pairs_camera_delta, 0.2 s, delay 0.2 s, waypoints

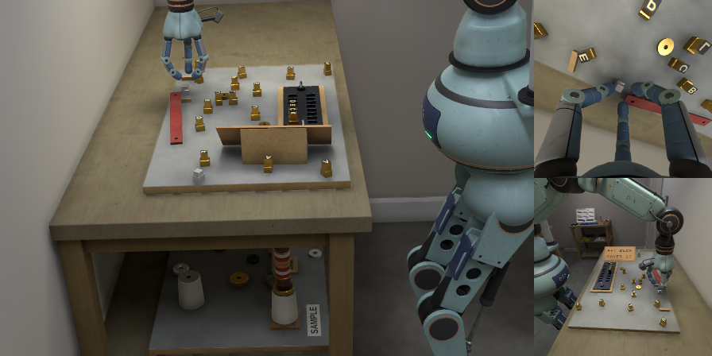R -185 -247 1787, 4 87 48, -3 49 -87, 28, tips 0 -22 147, 19 11 147, -19 11 147. Base. Camera 722, -4 -87 -49

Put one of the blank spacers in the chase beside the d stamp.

position x=-5 y=+0 z=+4 rotation rx=+0.1 ry=-0.1 rz=+0.6 index index_x=+0 index_y=+0 index_z=+0 middle middle_x=+0 middle_y=+0 middle_z=+0 | base forward=-1 left=+0 turn_left=+0.0
